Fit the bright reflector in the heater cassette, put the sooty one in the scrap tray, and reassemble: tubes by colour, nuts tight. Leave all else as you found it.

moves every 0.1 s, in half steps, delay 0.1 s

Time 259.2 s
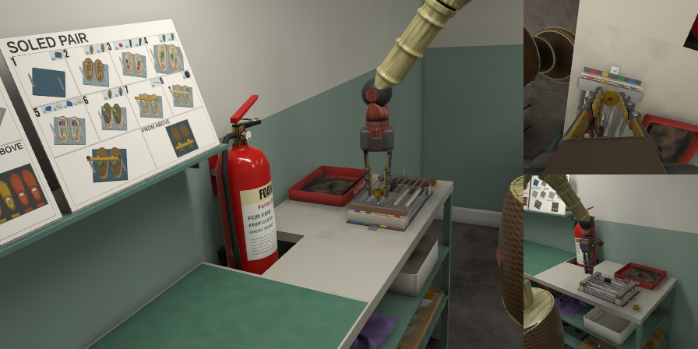C519 R572636592500600500403500525031e635490557

R500506500
R502496500
hold
hold
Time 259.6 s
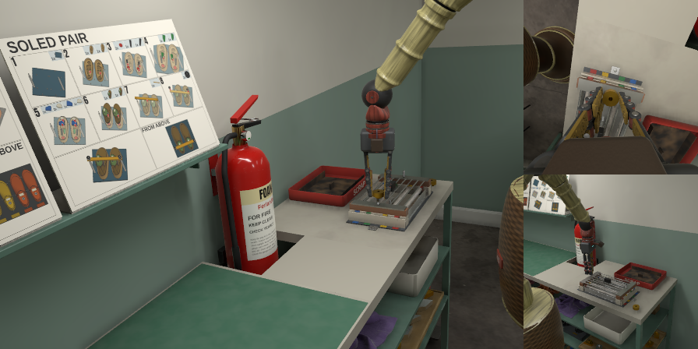C519 R572637592500600500403500525031e635490557

hold
hold
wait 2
R500496500
R498498500
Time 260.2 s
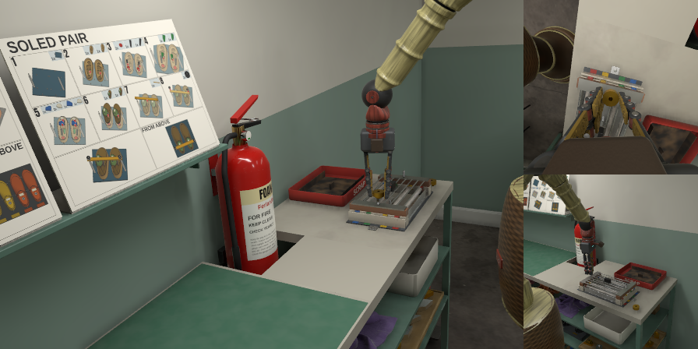C519 R572637592500600500403500525031e635490557

R498498500
R500498498
R502496498
R504496497
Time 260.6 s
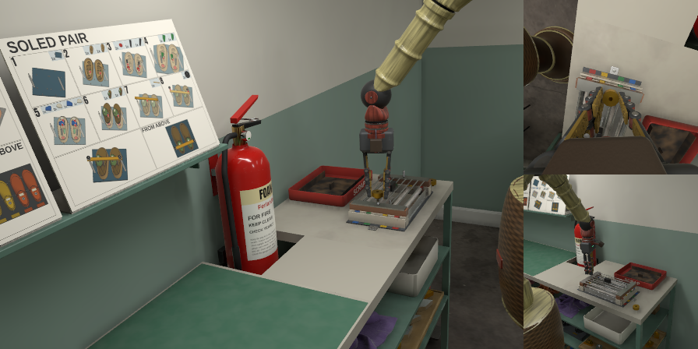C519 R572637592500600500403500525031e634490557

R506496499
hold
R504498501
hold
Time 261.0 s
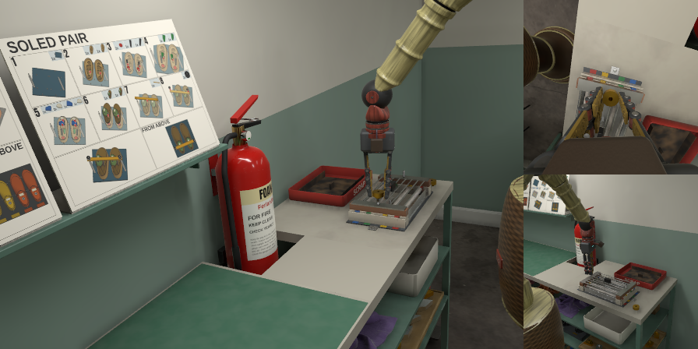C519 R572637592500600500403500525031e635490557

R502498502
R500498502
R500500502
R502500500
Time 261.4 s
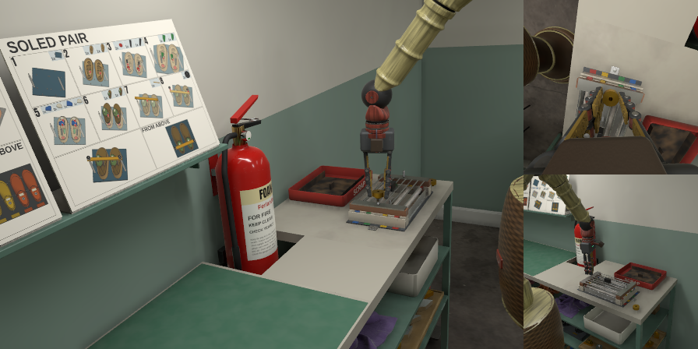C519 R572637592500600500403500525031e635490557

R502504500
R502508500
R502510500
R502508500
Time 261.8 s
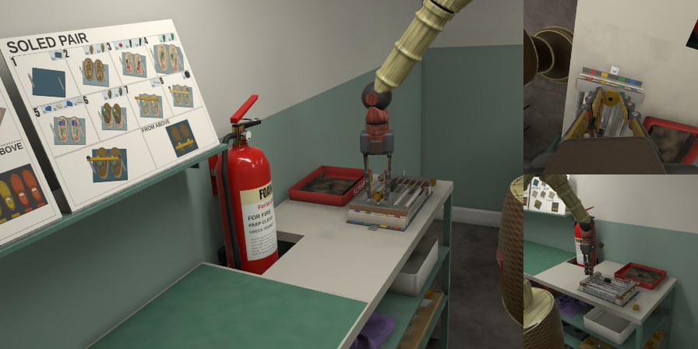C519 R572638592500600500403500525031e634491557

R504506499
R504506499
R502506500
R502506500
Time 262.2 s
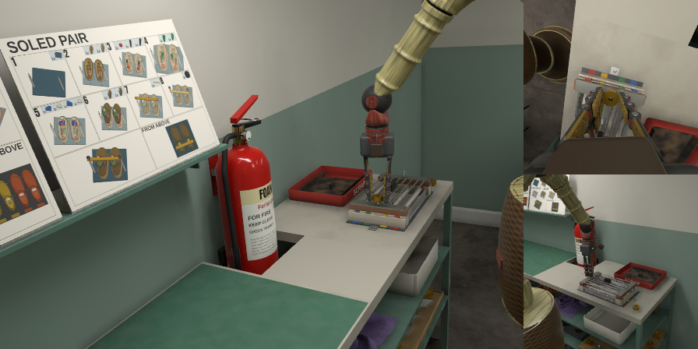C519 R572640592500600500403500525031e633492558

hold
hold
R504498501500546500500
R504498501500594500500
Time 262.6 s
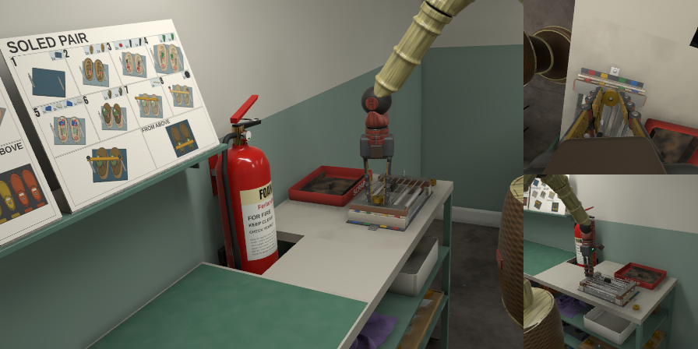C519 R572641592500600500404500527031e632492558

R504496501500618500500
R504496501500620500500
R504496501500622500500
R504496501500622500500
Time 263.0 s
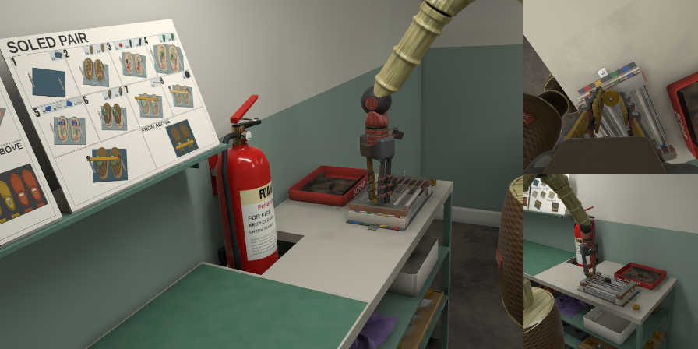C519 R572641592500600500454500589031e632492558

R504496501500622502500
R504496501500622502500
R504496501498622500500
R504496501498620500500
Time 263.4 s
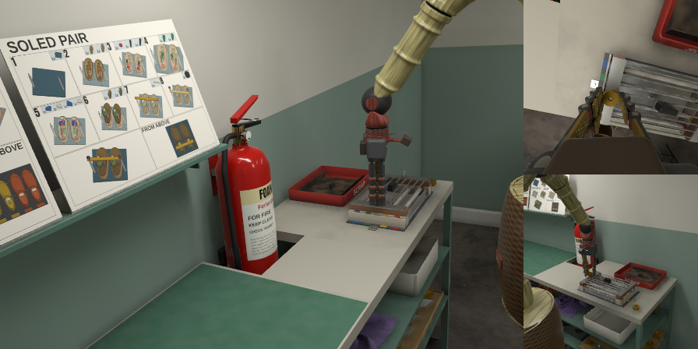C519 R572641592500600500537500593031e632492558

R504496501498620502500
R504496501500622502500
R504496499500622500500
R504496499500622500500
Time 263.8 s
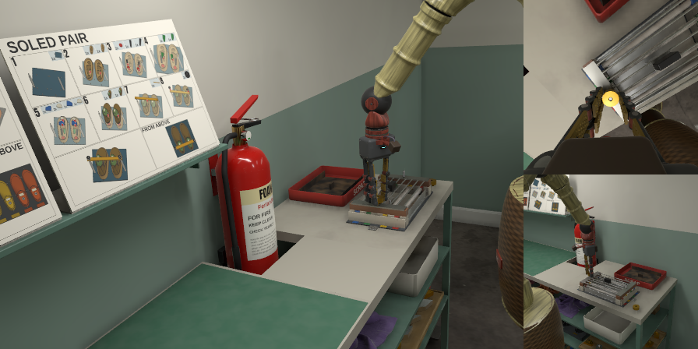C519 R572641592500600500594500533031e632492558

R504496499500622500500
R504496499500622500500
R502496500500622500500
R502496500500620502500
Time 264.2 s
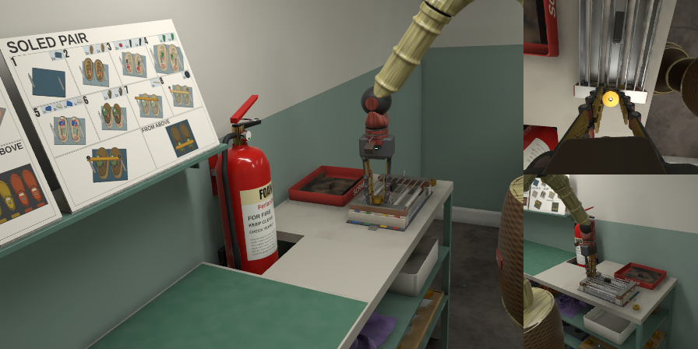C519 R572641592500600500587500451031e632492558

R502496500500620502500
R502496500500620500500
R502496500500620500500
R502498502500614502513
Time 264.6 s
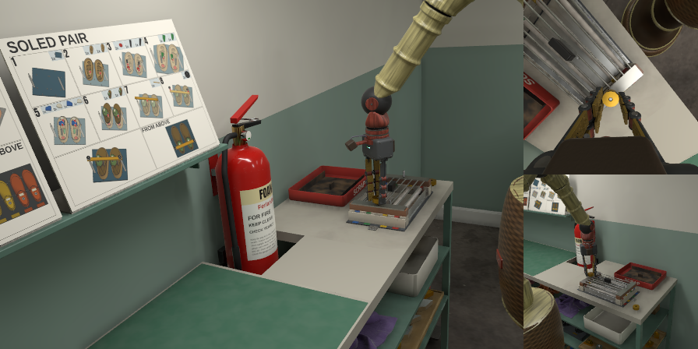C519 R572641592501600500520500402031e632492558

R502496502500578502500
R502496502500536500500
R500496502500512500500
R500496502500498500500
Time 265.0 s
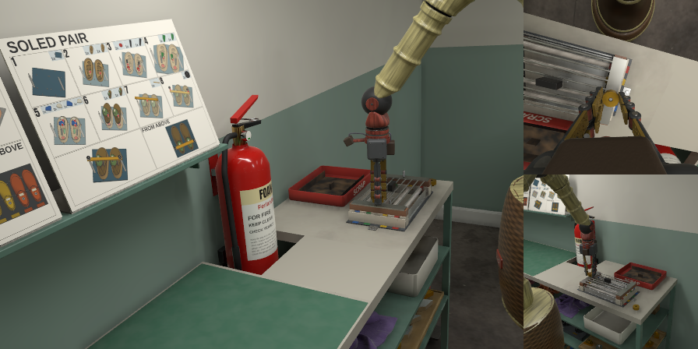C519 R572641592500600500474500404032e632492558

R502498500500452500500
R502498498500404500500
R502498498500380500500
R502496500500376500500
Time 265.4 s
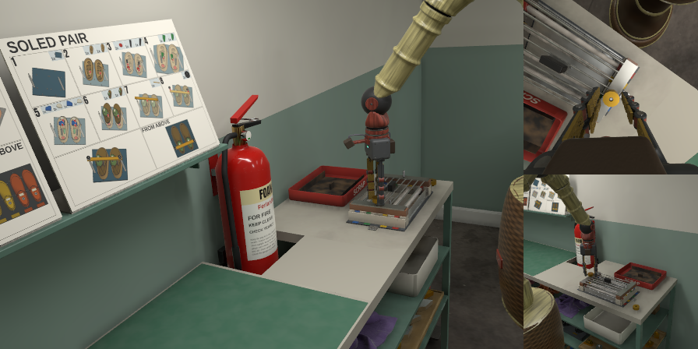C519 R572641592500600500516500401044e632492558

R504498499500374500500
R502498500502374500500
R502498500502374500500
R502496500500376500500
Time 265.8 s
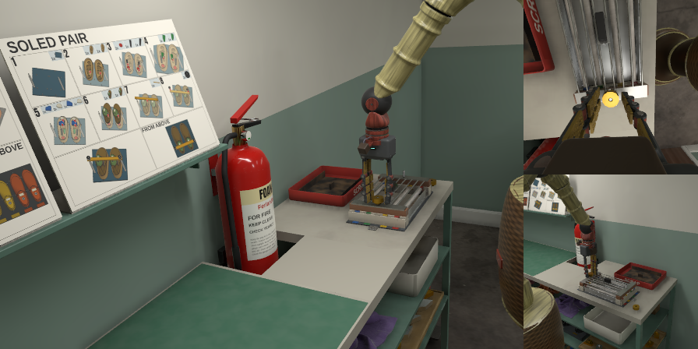C519 R572641592500600500587500450044e632492558

R502496500500376500500
R502496500500374500500
R502496500500374500500
R502498500502374500500
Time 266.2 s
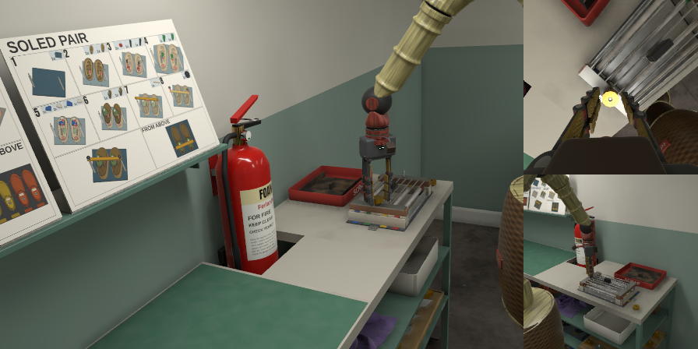C519 R572641592500600500593500537044e632492558

R502498500502374500500
R502498498502374500500
R502496500500376500500
R502496500500376500500
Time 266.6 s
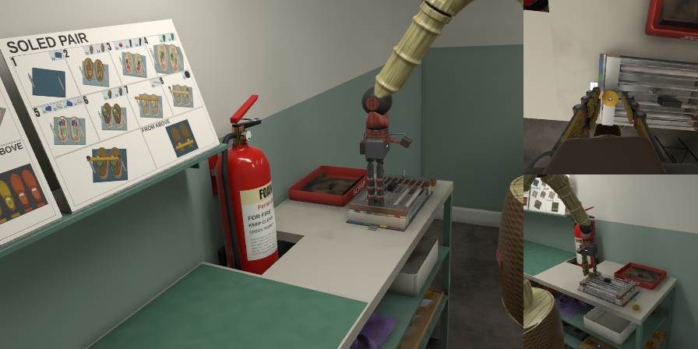C519 R572641592500600500530500595044e632492558

R502496500502374500500
R502498500502374500500
R502498500502374500500
R502498500500376500500
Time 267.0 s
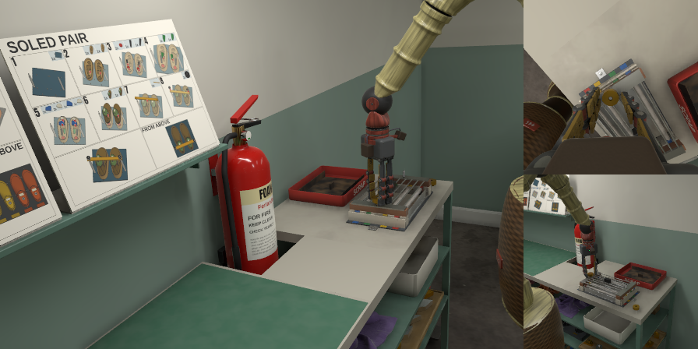C519 R572641592500600500444500583044e632492558

R502496498500376500500
R502496500502374500500
R502496500502374500500
R502498500502374500479
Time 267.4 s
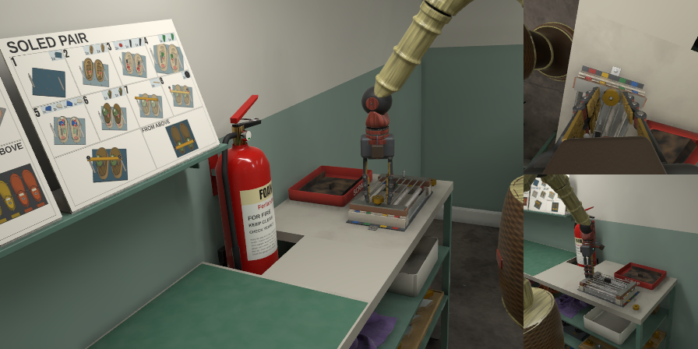C519 R572641592500600500400500509044e632492559

R502498498500376500500
R502498498500384500500
R502496500500424500500
R502496500500468500500
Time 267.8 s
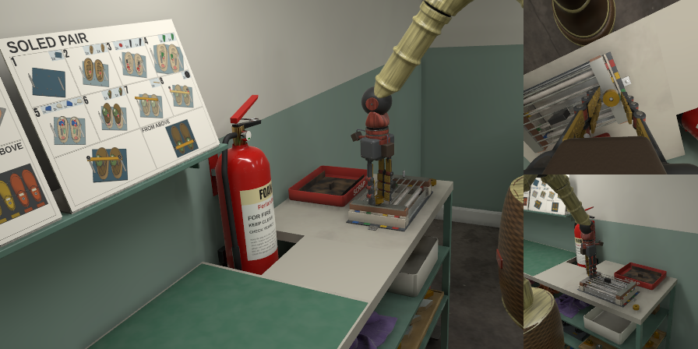C519 R572641592500600500427500432039e632492559

hold
hold
hold
hold
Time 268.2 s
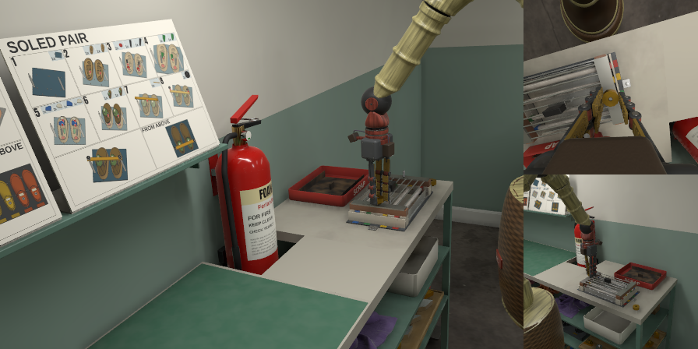C519 R572641592500600500431500427031e632492559

R504496501500550500500
R504496501500600500500
R504496501500624500500
R504496501500626500500e498508500
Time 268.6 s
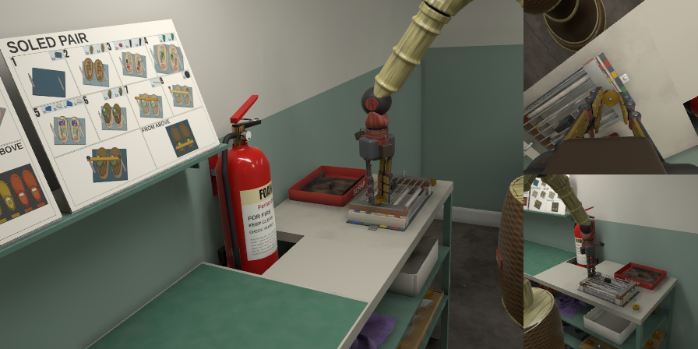C519 R572641592500600500407500463031e632492559

R504496501500626500500
R504496501500626500500
R504496501498628500500
R504496501498628500500
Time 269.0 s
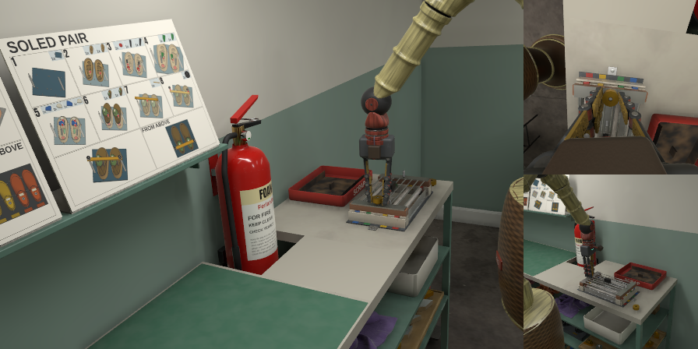C519 R572641592500600500412500548031e632492558

R504496499500626500500
R504496499500626500500
R504496499500628500500
R504496499500628500500
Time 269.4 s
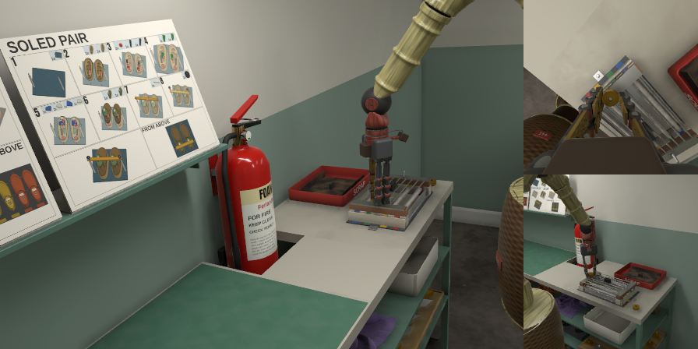C519 R572641592500600500482500598031e632492558

R502496500500626500500
R502496500500626500500
R502496500498626502500
R502496500498626502500
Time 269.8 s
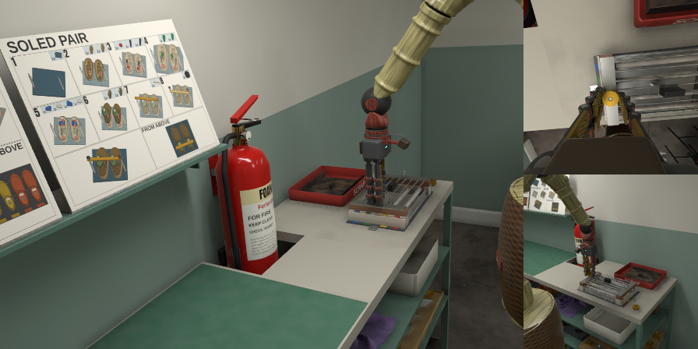C519 R572641592500600500565500576031e632492558

R502496502500624500500
R502496502500624500500
R502496502500624502500
R502496502500626502500
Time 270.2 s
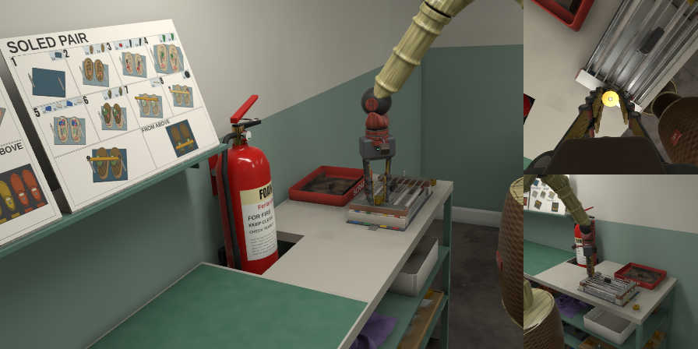C519 R572641592500600500600500497031e632492558

R502496502498626502500
R502496502500624502500
R502496502500624502500
R502496502500624500500
